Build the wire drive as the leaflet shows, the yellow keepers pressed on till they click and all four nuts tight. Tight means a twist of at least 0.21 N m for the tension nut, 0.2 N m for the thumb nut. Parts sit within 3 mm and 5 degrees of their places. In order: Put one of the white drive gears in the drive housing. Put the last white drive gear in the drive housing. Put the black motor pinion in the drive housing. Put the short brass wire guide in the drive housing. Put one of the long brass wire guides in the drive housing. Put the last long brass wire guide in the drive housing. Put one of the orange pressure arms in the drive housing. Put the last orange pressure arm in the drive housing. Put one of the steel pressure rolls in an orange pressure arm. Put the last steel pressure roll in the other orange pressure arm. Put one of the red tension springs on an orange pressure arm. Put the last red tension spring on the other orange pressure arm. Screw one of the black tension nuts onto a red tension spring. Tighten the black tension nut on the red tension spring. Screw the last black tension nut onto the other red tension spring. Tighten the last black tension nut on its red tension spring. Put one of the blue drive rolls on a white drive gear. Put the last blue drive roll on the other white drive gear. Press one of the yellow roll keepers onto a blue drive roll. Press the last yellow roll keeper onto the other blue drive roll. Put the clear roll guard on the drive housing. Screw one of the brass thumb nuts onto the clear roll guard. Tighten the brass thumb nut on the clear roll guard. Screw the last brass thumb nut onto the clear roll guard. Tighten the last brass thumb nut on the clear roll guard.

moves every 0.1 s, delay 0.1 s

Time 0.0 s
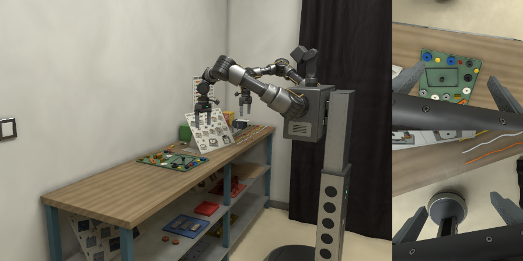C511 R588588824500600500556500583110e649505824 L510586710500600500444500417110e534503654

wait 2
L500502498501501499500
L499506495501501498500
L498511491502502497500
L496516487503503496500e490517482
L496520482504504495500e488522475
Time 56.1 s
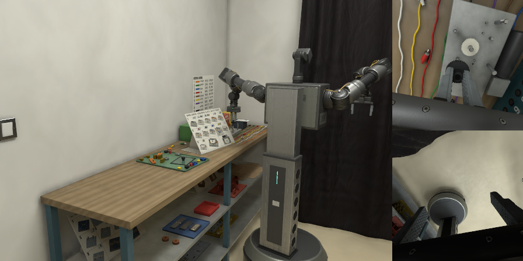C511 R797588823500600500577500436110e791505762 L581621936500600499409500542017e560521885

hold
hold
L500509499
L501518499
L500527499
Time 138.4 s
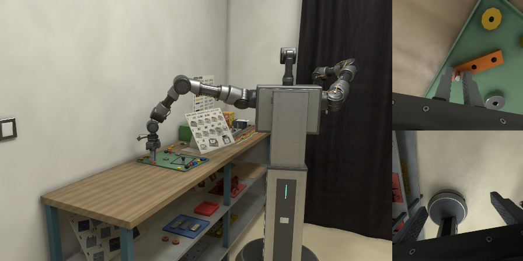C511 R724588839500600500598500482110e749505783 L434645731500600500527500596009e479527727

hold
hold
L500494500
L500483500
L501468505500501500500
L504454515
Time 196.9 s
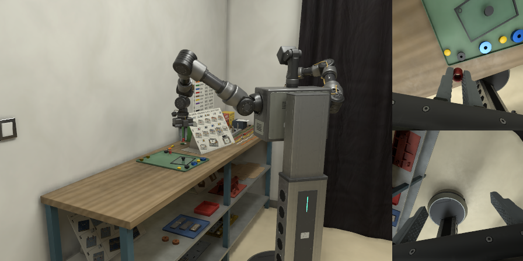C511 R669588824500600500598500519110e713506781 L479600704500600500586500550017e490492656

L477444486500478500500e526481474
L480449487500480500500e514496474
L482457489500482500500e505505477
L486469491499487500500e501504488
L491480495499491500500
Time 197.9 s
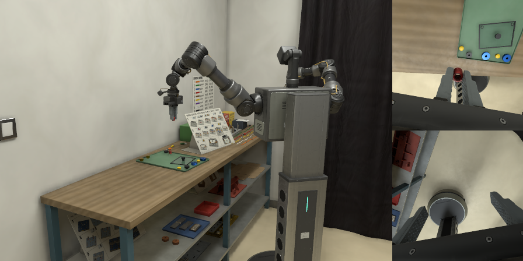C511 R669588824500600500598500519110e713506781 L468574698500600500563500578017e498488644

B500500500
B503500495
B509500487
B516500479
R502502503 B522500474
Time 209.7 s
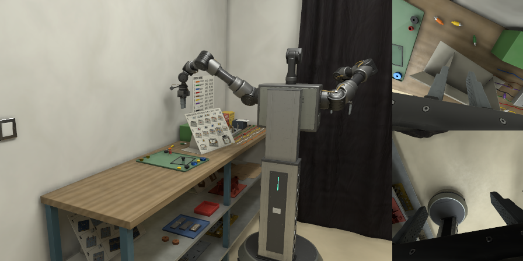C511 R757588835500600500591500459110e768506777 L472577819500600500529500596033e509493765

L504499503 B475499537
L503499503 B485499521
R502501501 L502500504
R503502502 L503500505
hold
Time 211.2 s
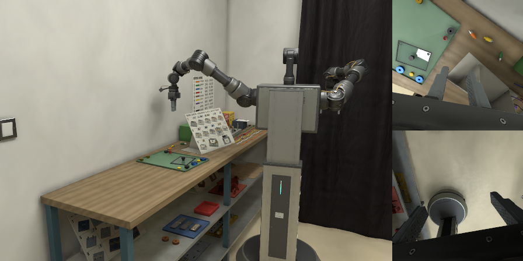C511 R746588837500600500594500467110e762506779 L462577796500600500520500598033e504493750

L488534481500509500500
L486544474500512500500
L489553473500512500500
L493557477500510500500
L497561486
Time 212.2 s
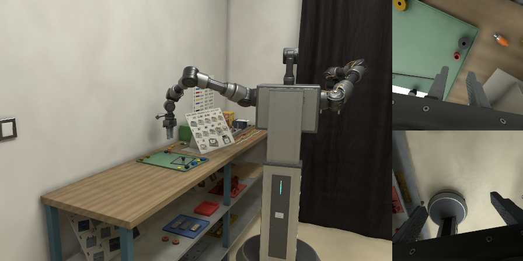C511 R745588837500600500594500467110e762506779 L456627783500600500541500591033e490522745

L501529499
L501518499
L501509499
hold
hold
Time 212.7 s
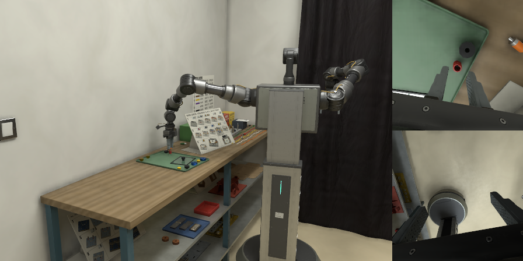C511 R746588837500600500594500467110e762506779 L456639782500600500541500591033e488529746

L500499500
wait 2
L499509500
L499517500500501500500
L499520500
L499515500
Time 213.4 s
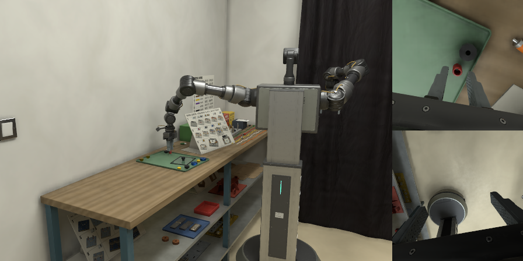C511 R746588837500600500594500467110e762506779 L456644782500600500541500591033e487532748

L500508500
hold
hold
hold
hold
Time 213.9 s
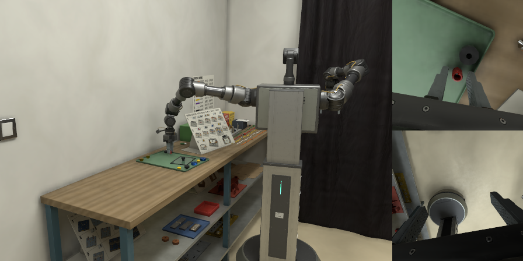C511 R746588837500600500594500467110e762506779 L456646782500600500541500591033e486533748

hold
hold
L500500499
hold
hold
L499500500
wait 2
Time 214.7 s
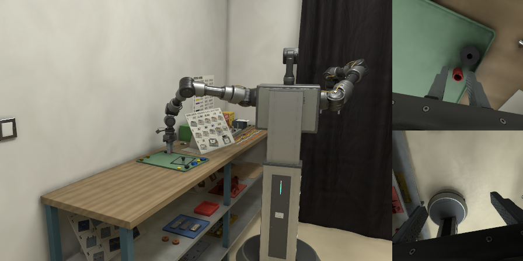C511 R746588837500600500594500467110e762506779 L456646782500600500541500591033e486533748

L501500500500500500468
hold
hold
hold
hold
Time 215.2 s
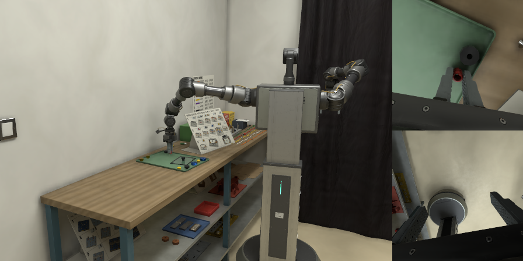C511 R745588837500600500594500467110e762506779 L456646782500600500541500591017e486533748

hold
L500493500
L500481500
L500464499
L500447500500499500500
L500436500e514462488
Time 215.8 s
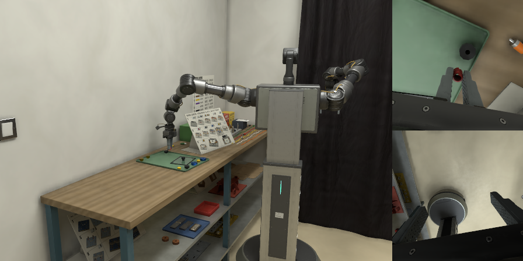C511 R745588837500600500595500467110e762506779 L456634782500600500541500591017e489525745

L500432501500498499500
L501432501500497499500
L500432503500496499500
L500432505500493499500
L501432508500489499500
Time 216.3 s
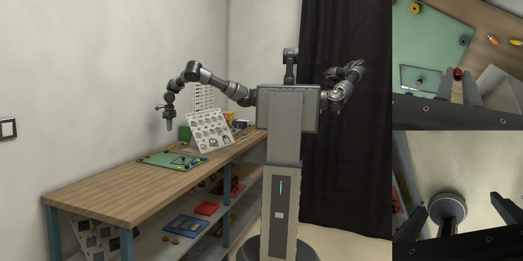C511 R745588837500600500594500467110e762506779 L456600783500600500535500594017e498505743

L502437510500485500500
L503445510500484500500
L503459508500487499500
L503473505500491499500
L501485503501495500500
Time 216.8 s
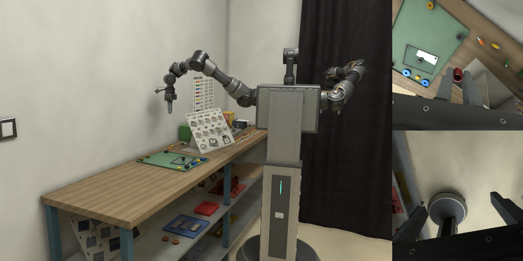C511 R746589837500600500594500467110e762506779 L457576787500600500514500599017e505492747

L500493501501497500500
hold
L500500500
hold
B500500499
B504500494
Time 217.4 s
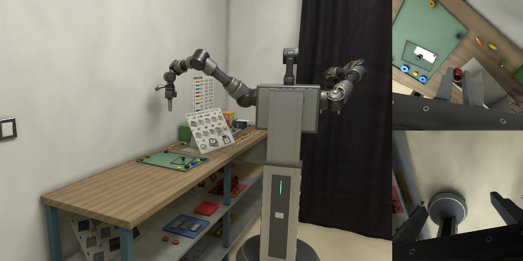C511 R746588837500600500594500467110e762506779 L457574788500600501512499599017e506492747

B511500484
B520500473
L503499505 B528499464
R504503503 B536499456
R503502501 L503499504499501500500 B543499447
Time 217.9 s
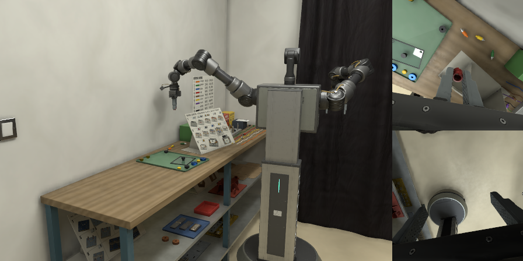C511 R760588833500600500590500457110e772506772 L468574815501600501522499597017e514492774

B547498439
B552498429
B554497425
B556497422
R502501499 L503499501 B555497420
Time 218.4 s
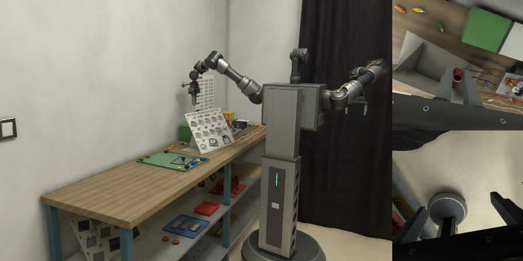C511 R795588822500600500577500436110e792506759 L508574877501600500547500589017e543492828

L501499499 B555497422
B552497424
B549497429
B543498436
L499499498 B537498446
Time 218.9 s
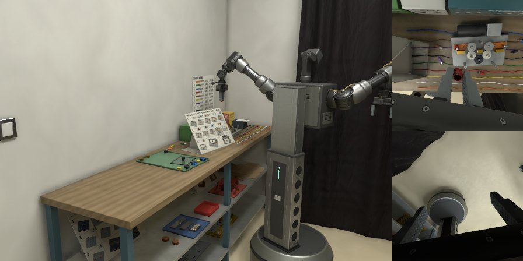C511 R828589799500600500557500418110e807506740 L566574930500600500569500573017e584492872

R498498499 B530499456
L496500498 B522499468
L496500498 B513500480
R497498500
R497498501 L496500498
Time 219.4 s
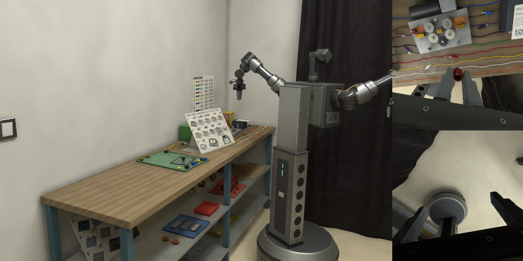C511 R840589787500600500547500412110e812506733 L595574947500600500577500564017e603492885

hold
hold
hold
hold
hold
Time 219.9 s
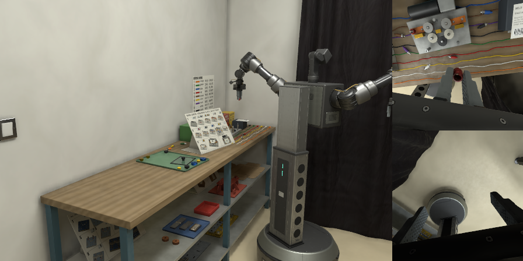C511 R839588787500600500547500412110e812506733 L595574947501600500577500564017e603492885

hold
hold
hold
hold
L497509503500497500500
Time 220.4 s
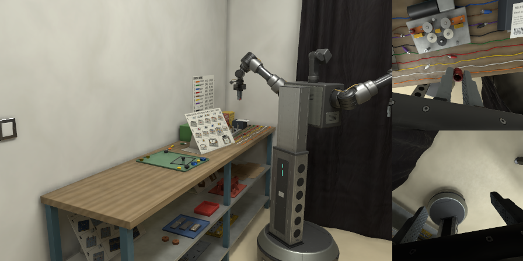C511 R839588786500600500547500412110e812506732 L595574947501600500577500564017e603492885

L492520507500494500500
L486537514500490500500
L482548519500488500500
L479555521500486501500
L479556521500485501500
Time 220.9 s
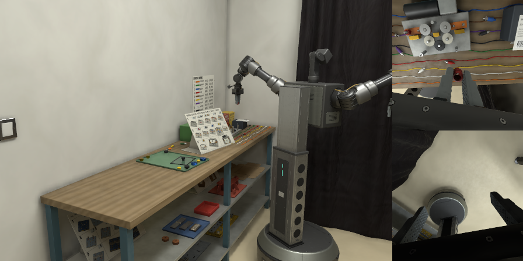C511 R839588786500600500547500412110e812506732 L589589953501600499567500574017e599504894

L479556521500484501500
L480554520501485501500
L482547517501486501500
L486538514501489501500
L489527510500492501500
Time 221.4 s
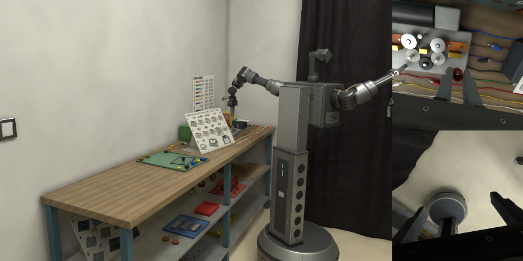C511 R839588787500600500547500412110e812506732 L580615962501600500547500588017e598524906

L493517506500495500500
L497507503
hold
hold
hold
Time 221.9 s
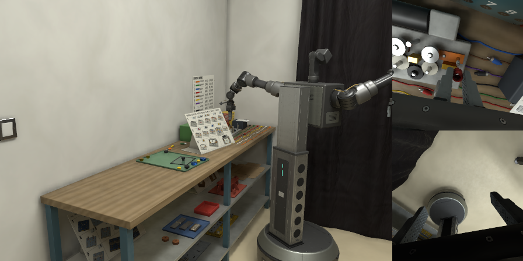C511 R839588786500600500547500412110e812506732 L578621965501600500541500591017e599529909

hold
L499508500
L499516500
L499518500
L499514500
L500510500
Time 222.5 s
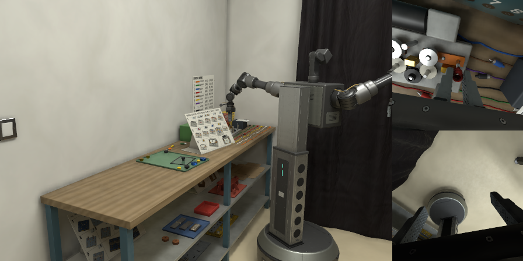C511 R839588787500600500547500412110e812506732 L577626965501600499541500591017e599532910

L500508499
L500504499501500501500
hold
L500500500
hold
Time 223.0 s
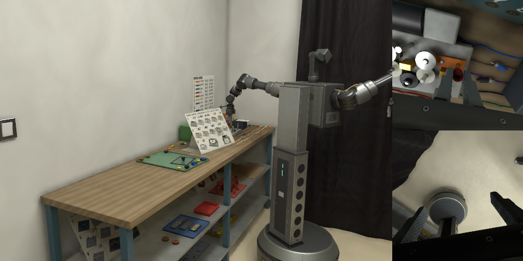C511 R839588786500600500547500412110e812506732 L577629965500600500541500591017e598533910

hold
hold
L500505499
L500511499
L500515500
L500515500
